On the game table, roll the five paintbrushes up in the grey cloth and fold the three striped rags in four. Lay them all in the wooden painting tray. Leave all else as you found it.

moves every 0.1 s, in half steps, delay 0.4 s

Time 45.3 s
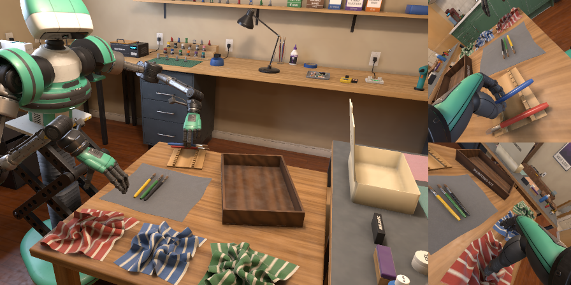C525 R425637460500600500600500500096t515488623i521606624m504606625r487607622l472604602e331632472 L481655578500600500506500600009t515465624i523441625m507441625r490457557l478459552e428595661

L461502447499468502500e507512483
L463502448499468502500
L463504448500468500500
L463500448500468500500
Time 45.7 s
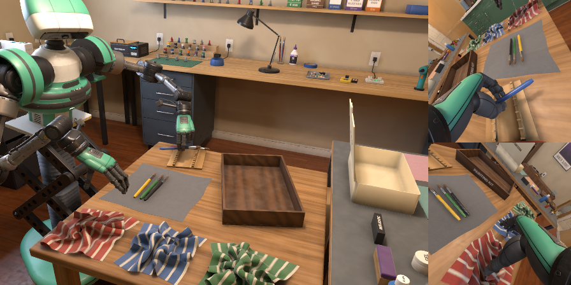C525 R425637460500600500600500500096t515488623i521606624m504606625r487607622l472604602e331632472 L474653567500600500484500599009t515465624i523441625m507441625r490457557l478459552e429595661

L463500448500468500500
L463500448500468500500
L463502448500468500500
L463502448500468500500
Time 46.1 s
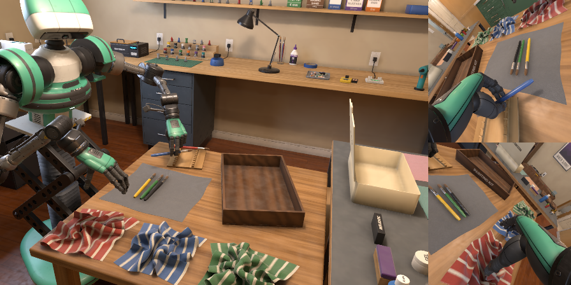C525 R425637460500600500600500500096t515488623i521606624m504606625r487607622l472604602e331632472 L466654555500600500460500591009t515465624i523441625m507441625r490457557l478459552e431598657

L464500446501468498500
L463500448501468498500
L463502448500468500500
L463502448500470500500e501524425
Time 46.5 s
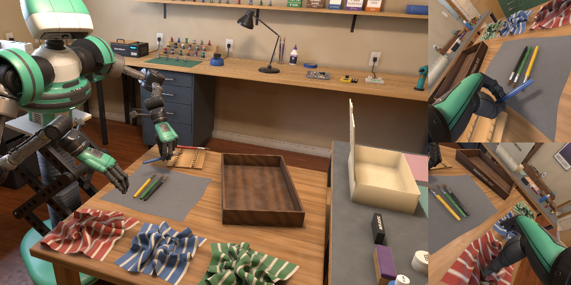C525 R425637460500600500600500500096t515488623i521606624m504606625r487607622l472604602e331632472 L458654544499600500440500580009t515465624i523441625m507441625r490457557l478459552e433605648

L463502448500470500500
L465502448500470500500
L466508451500470500500
L469512456501474498500
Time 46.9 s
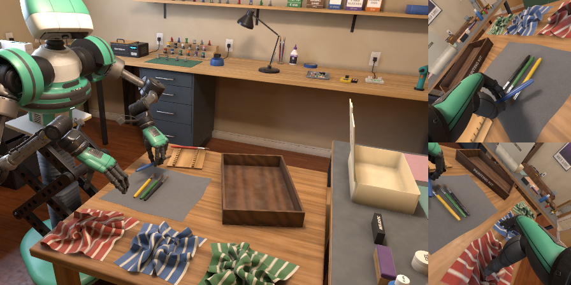C525 R425637460500600500600500500096t515488623i521606624m504606625r487607622l472604602e331632472 L451655532500600500423500564009t515465624i523441625m507441625r490457557l478459552e433612634

L478524469501482498500
L487534482500490500500
L496536493
L498530499500498500500
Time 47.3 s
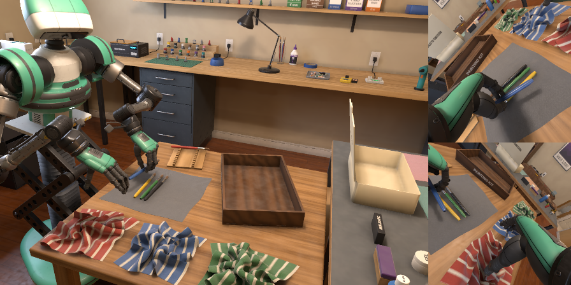C525 R425637460500600500600500500096t515488623i521606624m504606625r487607622l472604602e331632472 L443656521499600500411500545009t515465624i523441625m507441625r490457557l478459552e432617618

L499522502e499500502
L500516500
hold
hold
